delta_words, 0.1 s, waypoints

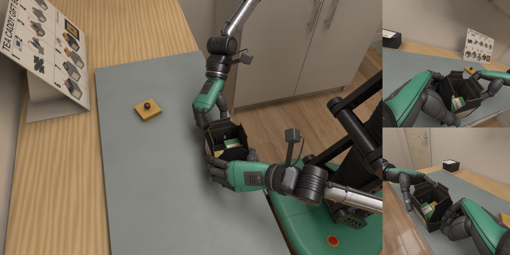R 65 683 553, 33 87 -38, -75 0 -66, 7, tips 15 36 124, 21 58 126, 4 58 125, -12 58 121, -27 61 109. L 84 668 456, -20 57 80, 97 0 24, 91, tips 15 8 124, 21 -99 125, 5 -97 126, -12 -98 122, -28 -93 108. Base. Camera 742, -1 77 63, 100 2 0

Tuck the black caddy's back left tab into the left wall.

R near 2 ccw 4 open 1t500500500i500501499m500500500r500500500l500500500 L right 1 down 4 tipright 1 close 15t498484503i500507502m500509501r499503500l500500500 B499500500
